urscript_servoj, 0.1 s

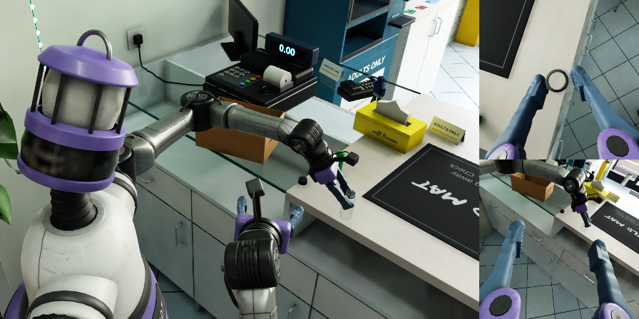R joints 68 20 -36 126 -104 71 17, 379 38 301, 23 92 -33, 97 -25 -2, 89. L joints 88 60 -83 96 -105 59 22, 626 325 90, 60 -18 -78, -30 -95 -1, 34. Torso joints 269. Camera 274 -612 877, 6 81 -58, 100 -4 4
servoj([1.1903, 0.3539, -0.6314, 2.1943, -1.8124, 1.2385, 0.3030]) # right
rq_move(28) # right
servoj([1.5346, 1.0448, -1.4502, 1.6819, -1.8240, 1.0316, 0.3902]) # left
rq_move(169) # left
set_torso([0.269])

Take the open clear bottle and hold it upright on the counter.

servoj([1.1417, 0.2954, -0.7440, 2.1363, -1.9870, 1.1747, 0.2964]) # right
rq_move(36) # right
servoj([1.5184, 1.1418, -1.4437, 1.8062, -1.8350, 1.0387, 0.4296]) # left
rq_move(178) # left
